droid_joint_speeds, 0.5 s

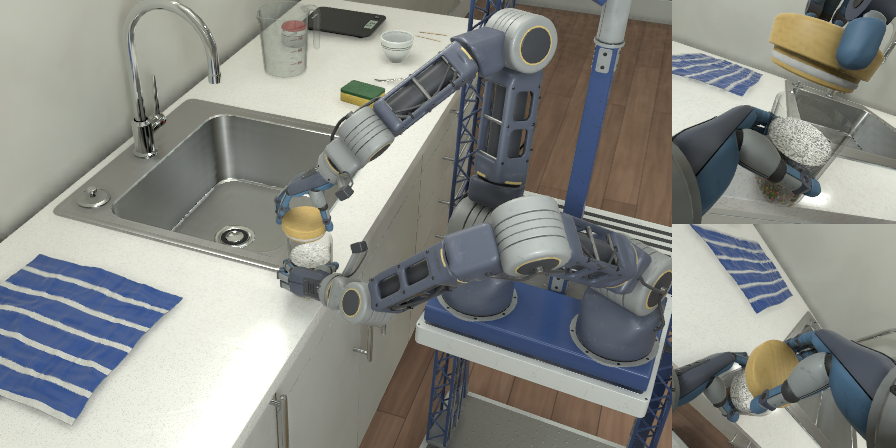R joints 8 -19 -32 133 -51 43 71, 390 -419 172, 1 0 -100, 17 -99 0, 78, tips 13 -6 104, 18 85 105, 3 84 105, -10 80 102. L joints -23 51 43 104 90 34 -74, 375 -424 58, -83 -42 -37, -45 89 0, 78, tips 13 12 102, 18 -79 107, 4 -78 106, -10 -78 103. Torso joints 604. Camera 1443 168 1019, -73 -36 -58, -45 89 0

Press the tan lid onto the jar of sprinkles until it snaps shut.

[0.10, 0.00, 0.04, 0.13, -0.12, -0.03, 0.21, 0.22, 0.001, 0.000, 0.002, -0.001, 0.003, 0.000, 0.000, 0.000, 0.000, 0.000, 0.000, 0.000, 0.00, 0.00, 0.00, 0.00, 0.00, 0.00, 0.00, 0.22, 0.003, 0.000, 0.000, 0.000, 0.000, 0.000, 0.001, 0.000, 0.002, 0.000, 0.000, 0.000, 0.000]
